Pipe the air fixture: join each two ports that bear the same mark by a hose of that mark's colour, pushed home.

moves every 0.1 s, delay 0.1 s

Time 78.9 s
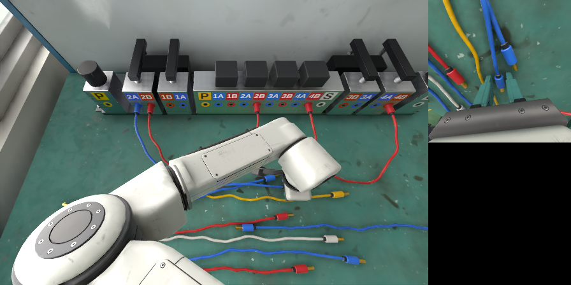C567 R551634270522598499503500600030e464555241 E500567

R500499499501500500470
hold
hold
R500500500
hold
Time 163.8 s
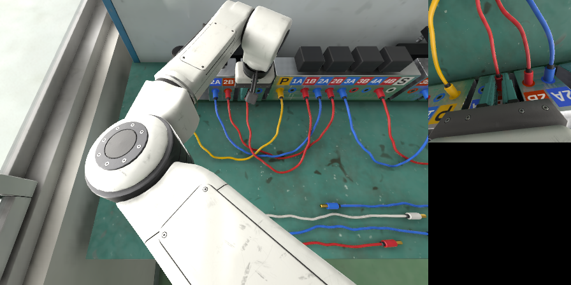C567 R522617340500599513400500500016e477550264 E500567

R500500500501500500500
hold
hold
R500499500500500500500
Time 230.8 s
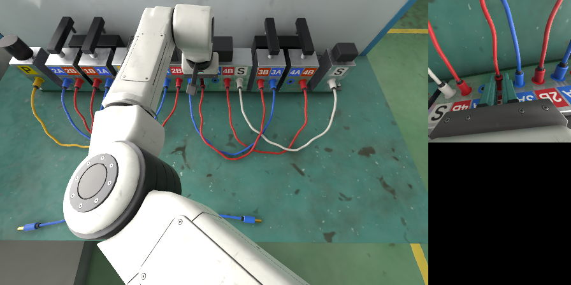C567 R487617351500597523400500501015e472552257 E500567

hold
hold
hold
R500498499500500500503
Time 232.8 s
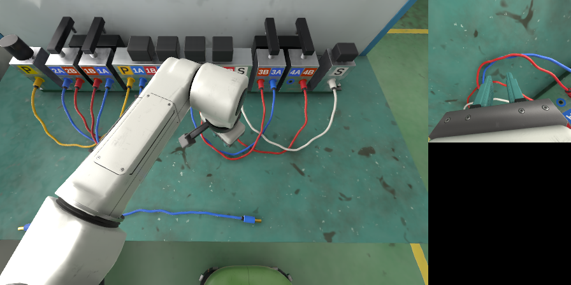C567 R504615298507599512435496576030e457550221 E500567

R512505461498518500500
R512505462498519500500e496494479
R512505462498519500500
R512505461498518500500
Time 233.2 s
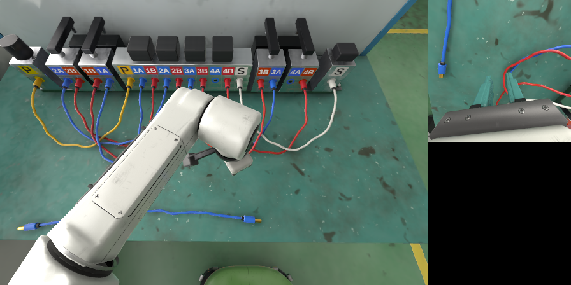C567 R509617282509599507458497591030e456549211 E500567

R513505461499518499500
R513505461499519499500
R513505461499519499500
R513506462499518499500
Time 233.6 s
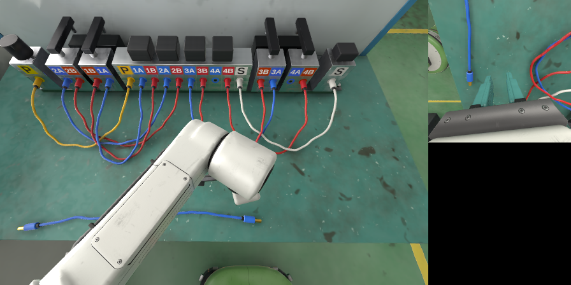C567 R515620265511599503484499599030e455547201 E500567

R512505462499518499500
R512505464499517499500
R509508470499514499500
R507510479499510499500
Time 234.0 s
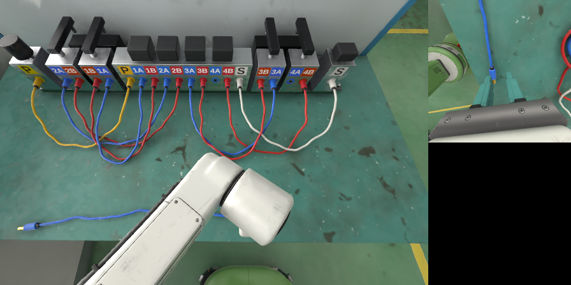C567 R519623250513599499508500600030e455544194 E500567

R504506489499505499500
hold
R500500500
R500500500500500500500
R500500500
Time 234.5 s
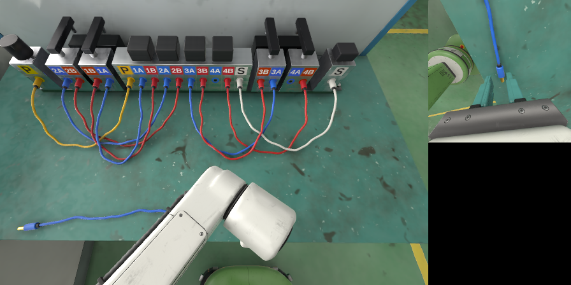C567 R520624248514599498513500599030e455544193 E500567

R499505501
R498515503
R498520503
R499520502
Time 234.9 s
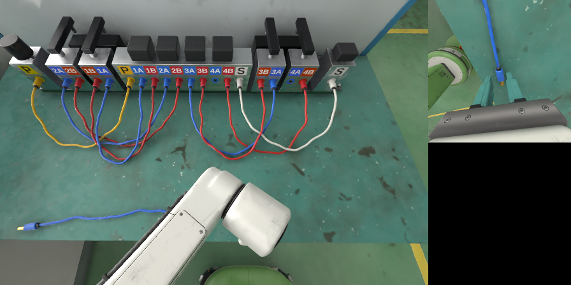C567 R520629248514599498513500599030e456547193 E500567

R499514500500500501500
R500507500
hold
hold
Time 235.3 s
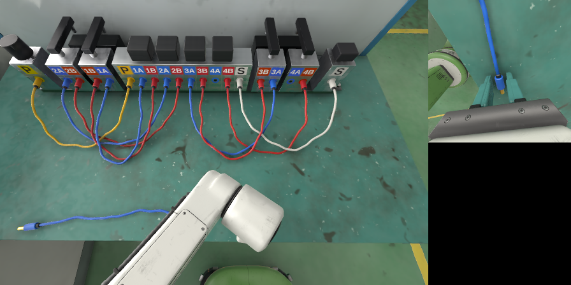C567 R520633249513599498513500599030e457549194 E500567

R500499500500500500470
hold
hold
hold
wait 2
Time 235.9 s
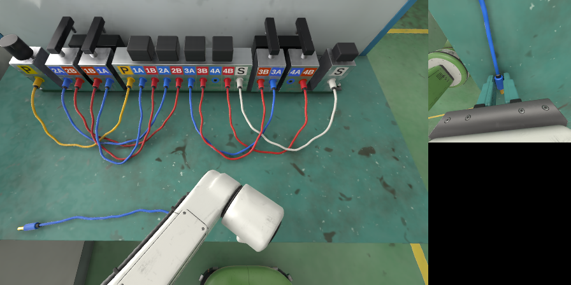C567 R520633249513599498513500599016e457549194 E500567

hold
hold
R501493501
R502480503500498500500
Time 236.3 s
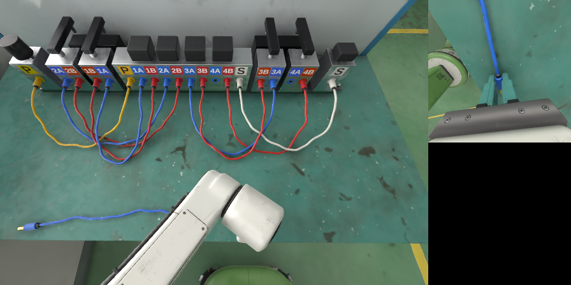C567 R520632249513599498513500599015e456549194 E500567

R505475511500494500500
R510480522500488501500
R514487532499483502500
R516492535499481502500
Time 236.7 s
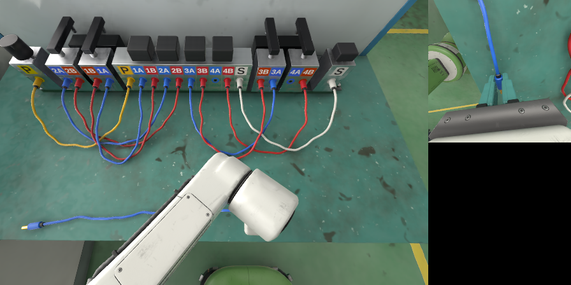C567 R523624257512599500497501600015e456551203 E500567

R516494535500481501500
R516494535500481501500
R516494535500481501500
R516494535500481501500
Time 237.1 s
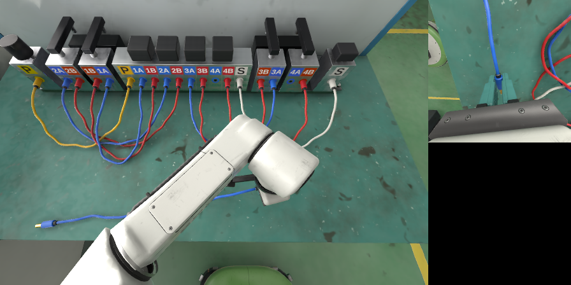C567 R530621272510599502469501595015e460559219 E500567

R516494535501481501500
R516494535501481501500
R516494535500481501500
R515494535500481501500
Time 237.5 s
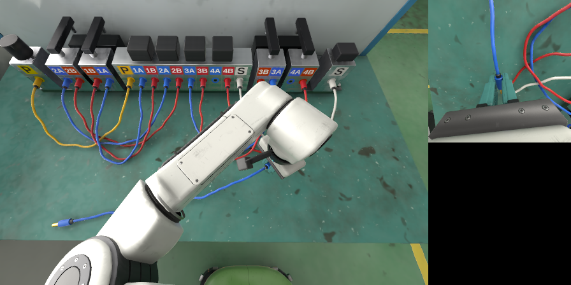C567 R537619287508600504444501583015e466565234 E500567

R516494535501481501500
R516494535501481501500
R516494535501481500500
R515494536501481500500
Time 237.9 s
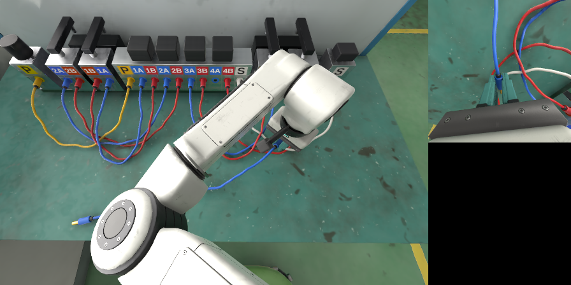C567 R543617302506600507423500564015e474568248 E500567

R515494535502481500500
R516494535502481500500
R516494535502481500500
R516494535501481499500
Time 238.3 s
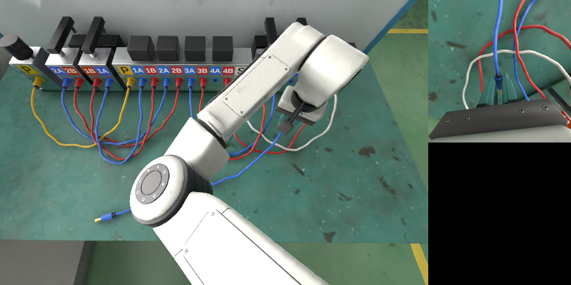C567 R550614317503599510409499541015e484568261 E500567

R516494535502481499500
R515494535502481499500e522493525
R515496535502482500500
R514500537502483500500
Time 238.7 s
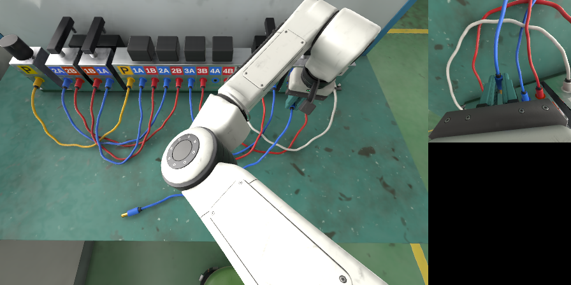C567 R557612334501599512401499511015e494566271 E500567

R512507533502486499500
R506514525501492499500
R502514515
R500507507501500500500
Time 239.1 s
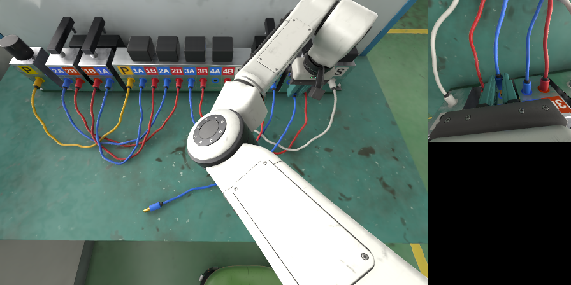C567 R560617343500599513400500501015e501567277 E500567

hold
hold
hold
R501500502
R501499505
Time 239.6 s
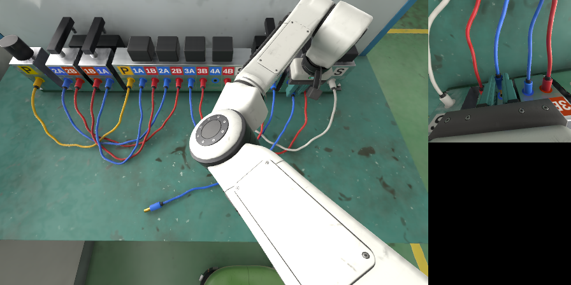C567 R560617343500599514400500501015e501567277 E500567

R501499508
R500499509
R500500509
R500500510
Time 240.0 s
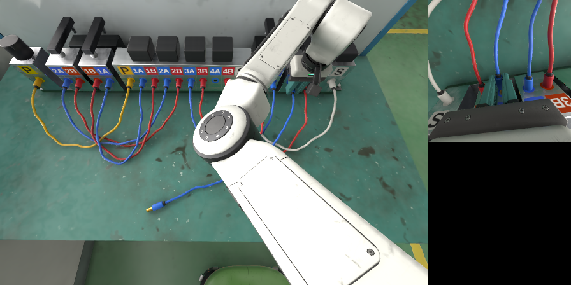C567 R560617346500599513400500501015e503566279 E500567

R500499512503500500500
R500499514505500500500
R500498514506500500500
R500497517506500500500e500495503
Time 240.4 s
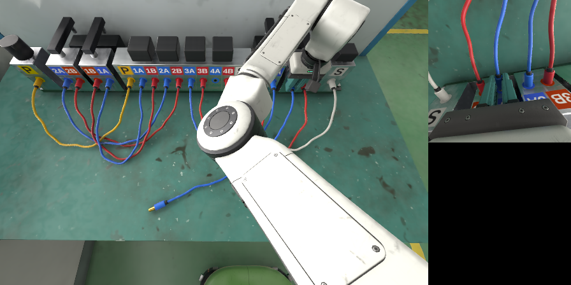C567 R560617349500599514400499501015e505565280 E500567

R500497517506500499500e499495503
hold
hold
hold
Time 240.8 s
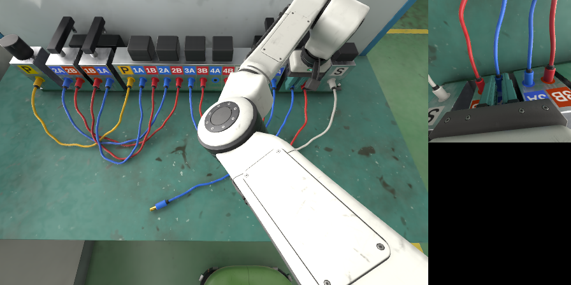C567 R560617350500599514400500501015e505564281 E500567

R500498506503500499500
R500499501500500500512
R500500499500500500500
hold
R501500500
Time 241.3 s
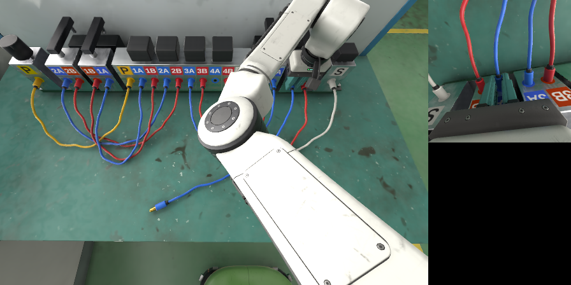C567 R560617349500599514400500501026e505564280 E500567

hold
hold
R499497499500500500503
R498487496500499500500
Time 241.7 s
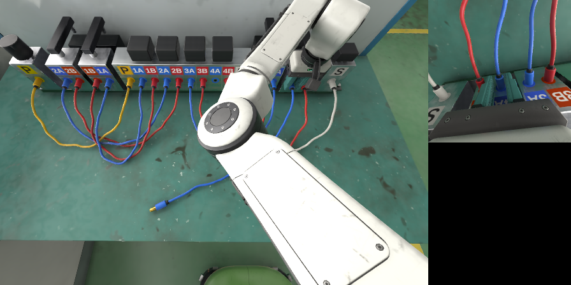C567 R560617349500599514400500501030e504564280 E500567

R496476491500497500500
R486479482499492500500
R475489474498486499500
R468498470498482499500e474509476
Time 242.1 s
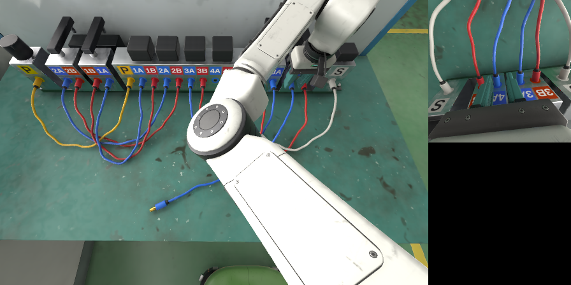C567 R554609343499599513401500489030e498564276 E500567

R467502470498481500500
R467504471498481500500e476508474
R468505471497481500500e474502475
R467504471498481501500e473497475
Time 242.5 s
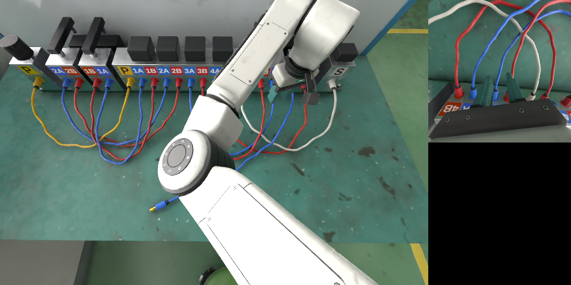C567 R540611330496599510407500462030e487567265 E500567

R467505471498481501500e472493474
R467505470498481501500e473493473
R468504471498481501500e474491472
R468504471499481501500e478495470
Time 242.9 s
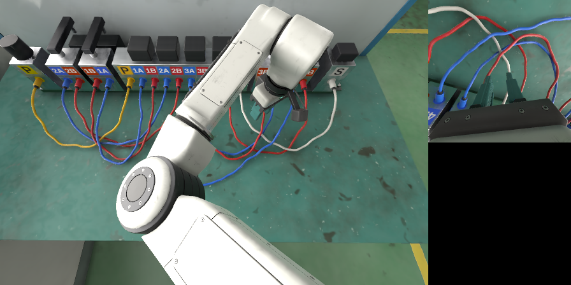C567 R526613318492600506421498438030e476564253 E500567

R468504471499481501500e478494469
R467505470499481501500e479492468
R467504471499481502500e482495467
R467504471499481502500e486502465
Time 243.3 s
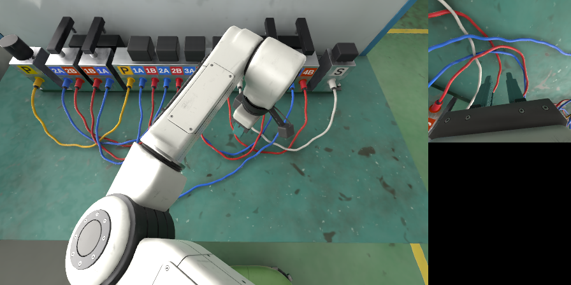C567 R513615306489599503442496419030e467562240 E500567

R468504471499481502500e485497465
R467504471500481502500e485489466
R467504471500481502500e487491464
R468504471500481502500
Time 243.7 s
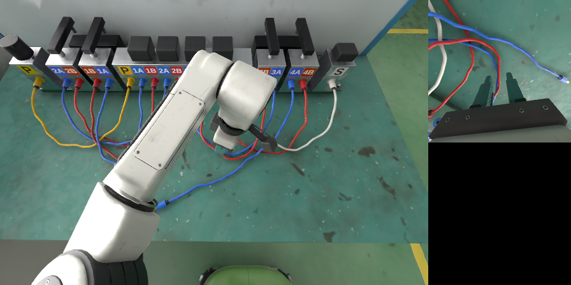C567 R499617293486599499467495406030e461560224 E500567

R468504471500481502500
R467504471500481503500
R467504471500482503500
R468504471501482503500e500500463
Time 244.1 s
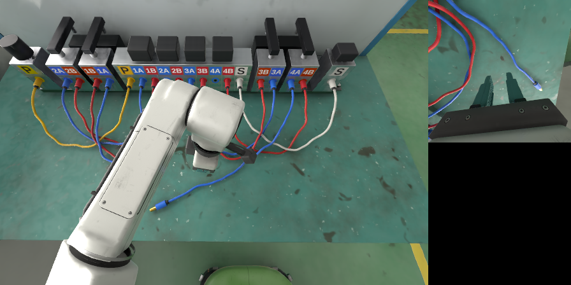C567 R485619281484599496494495400030e460561208 E500567

R468505470501481503500e501499464
R467504470501481503500e503499465
R467504471501481504500e504500467
R468504472501482504500
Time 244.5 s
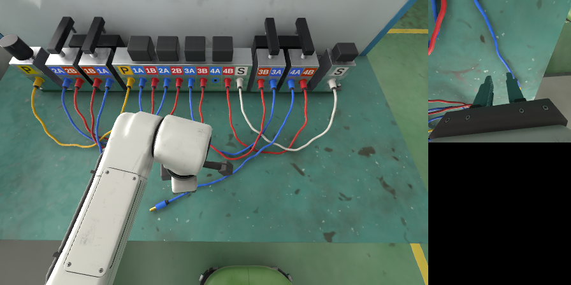C567 R471621269481598493522497402030e461561193 E500567

R470505473501483504500
R475507478501486503500
R482509484501490502500
R491506492500494501500
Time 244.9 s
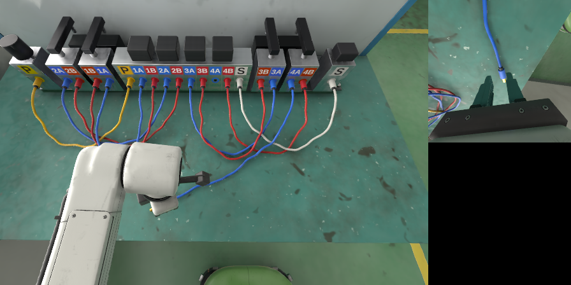C567 R461624259479597490541500409030e464562183 E500567

R497502497500498501500
hold
hold
hold
R500509499
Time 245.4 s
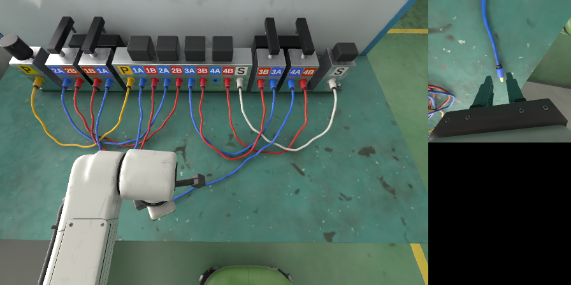C567 R460624259478597490543500410030e464563182 E500567

R500519498
R500521498e504506498
R500517499
R500510500
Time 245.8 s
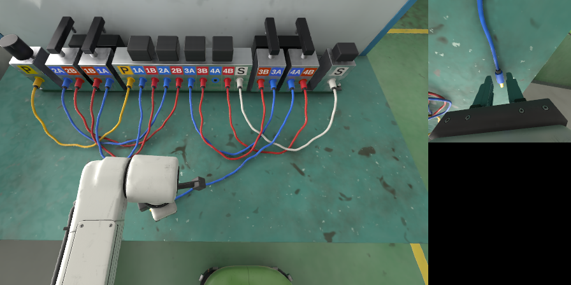C567 R460631258478597489543500410030e466565182 E500567

R500504500
hold
R500499500500501500470
hold
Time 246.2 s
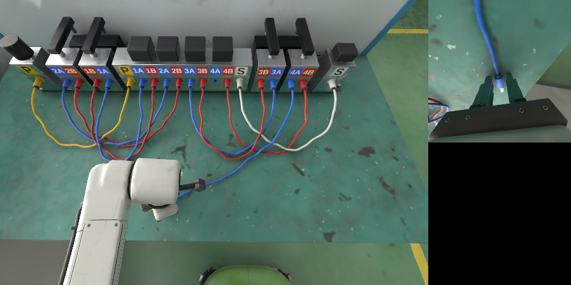C567 R459633258478597490542500409030e466566182 E500567

R500499500500500500500
hold
hold
hold
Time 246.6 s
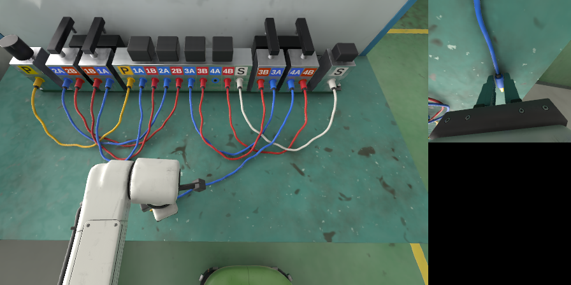C567 R459633258478597490542500409016e466566182 E500567

hold
hold
R501498500
R502487502500502499500
R503475505500504499500
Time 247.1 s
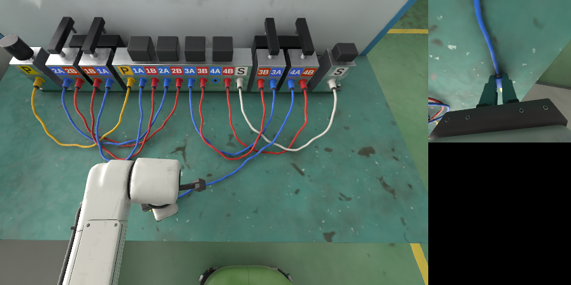C567 R460631258478597490541500409016e466565182 E500567

R506476514500510498500
R510483523499515497500
R512490527499518496500e489490524
R513492527500519497500
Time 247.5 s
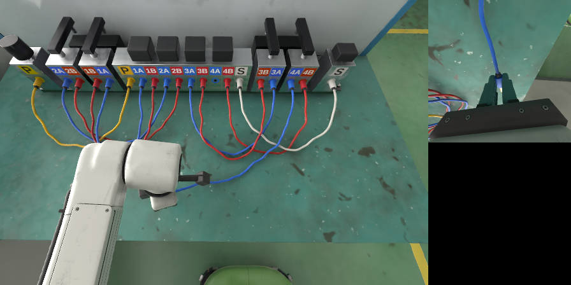C567 R463623267480598493523498403016e462561189 E500567

R513494527500520497500
R513494528500520497500
R512494527500519497500
R513493527500519497500
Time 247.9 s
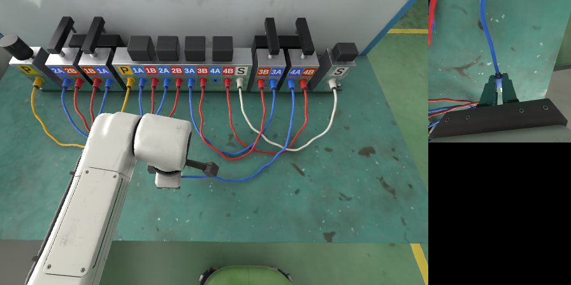C567 R469620278483599498494497400016e459558199 E500567

R513494527501519498500e496492524
R513494528501519498500
R512493527501519498500
R512493527501520498500
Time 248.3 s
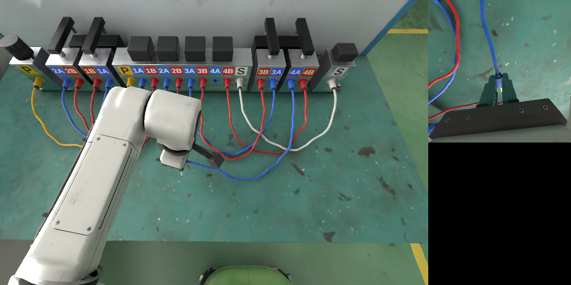C567 R474618290487599503467498406016e458555209 E500567

R513494527501520499500
R513494528501519499500
R513494528502519499500e500492523
R512493527502519499500
